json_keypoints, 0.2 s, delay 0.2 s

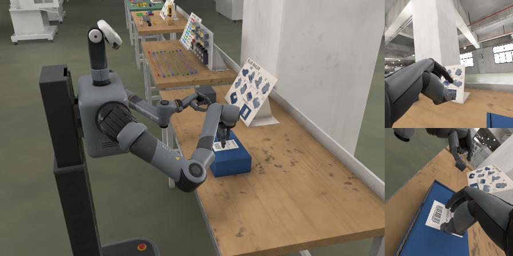R 542 1 108, 1 4 -100, 25 97 4, 39, tips 15 17 124, 26 73 125, 6 73 125, -15 74 121. L 541 209 193, 84 -12 -54, -51 -53 -68, 10, tips 17 -28 124, 25 -64 125, 6 -44 75, -13 -40 67. Base. Camera 18 -1294 907, 25 85 -46, 96 -29 -1
{"right": {"points": [541.0, -3.7, 227.5, 534.9, -27.7, 106.4, 549.4, 29.8, 108.8], "thumb": [14.7, 17.1, 123.9], "index": [25.9, 72.9, 124.8], "middle": [5.6, 73.1, 124.9], "ring": [-15.0, 73.7, 120.8]}, "left": {"points": [440.9, 223.3, 257.0, 533.7, 201.4, 182.7, 548.7, 217.2, 202.6], "thumb": [16.6, -27.8, 123.6], "index": [25.0, -64.1, 125.3], "middle": [5.6, -43.6, 74.8], "ring": [-13.1, -40.0, 66.6]}, "base": [0.0, 0.0, 0.000]}

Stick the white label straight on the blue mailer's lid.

{"right": {"points": [529.8, -2.8, 203.4, 523.6, -25.5, 82.3, 537.5, 29.6, 84.7], "thumb": [16.2, 19.4, 123.8], "index": [25.7, 73.1, 124.8], "middle": [5.6, 73.3, 124.9], "ring": [-15.3, 73.7, 120.8]}, "left": {"points": [442.6, 229.6, 262.7, 535.7, 208.4, 188.6, 550.5, 224.1, 208.5], "thumb": [16.7, -28.0, 123.6], "index": [24.8, -64.1, 125.3], "middle": [5.6, -43.4, 74.6], "ring": [-13.2, -40.0, 66.7]}, "base": [-0.1, 0.0, -0.001]}
